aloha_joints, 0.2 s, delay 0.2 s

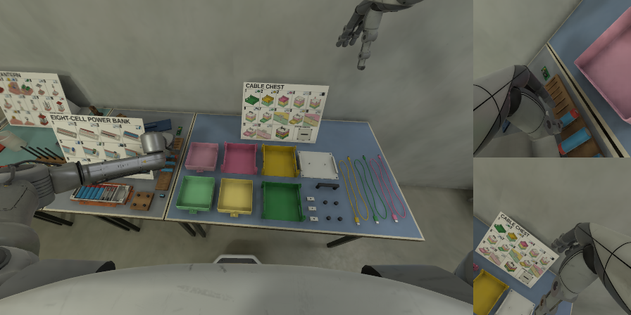R joints 69 72 -35 100 -107 89 -141, 630 -293 556, 0 0 -100, 100 0 0, 104, tips 9 -10 133, 25 112 135, 7 113 135, -11 113 131. L joints 38 53 -73 90 14 -51 69, 656 339 69, 1 21 -98, -100 6 1, 13, tips 15 -30 134, 16 -71 135, 7 -47 80, -11 -44 71. Torso joints 880. Base. Camera 128 1 787, 57 1 -82, 1 -100 0
[0.657, 0.921, -1.282, 1.574, 0.244, -0.886, 1.205, 0.12, 0.015, -0.030, 0.134, 0.016, -0.071, 0.135, 0.007, -0.047, 0.080, -0.011, -0.044, 0.071, 1.204, 1.262, -0.617, 1.738, -1.867, 1.547, -2.467, 1.00, 0.009, -0.010, 0.133, 0.025, 0.112, 0.135, 0.007, 0.113, 0.135, -0.011, 0.113, 0.131, 0.880, 0.000, 0.000, 0.000]

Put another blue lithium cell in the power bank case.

[0.647, 0.911, -1.283, 1.551, 0.226, -0.869, 1.212, 0.12, 0.015, -0.030, 0.134, 0.016, -0.070, 0.135, 0.007, -0.047, 0.080, -0.011, -0.044, 0.071, 1.203, 1.262, -0.618, 1.739, -1.868, 1.546, -2.466, 1.00, 0.009, -0.010, 0.133, 0.025, 0.112, 0.135, 0.007, 0.113, 0.135, -0.011, 0.113, 0.131, 0.881, 0.000, 0.000, 0.000]
